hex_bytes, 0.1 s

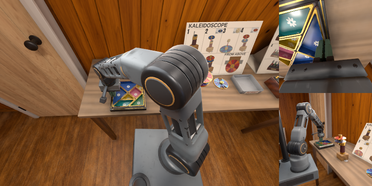R -146 530 344, 0 100 0, -100 0 -4, 4. Base. Head 1 57. Camera 568, 0 84 54, 100 0 0

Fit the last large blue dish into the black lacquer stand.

800800800800800800CD4800800800800800
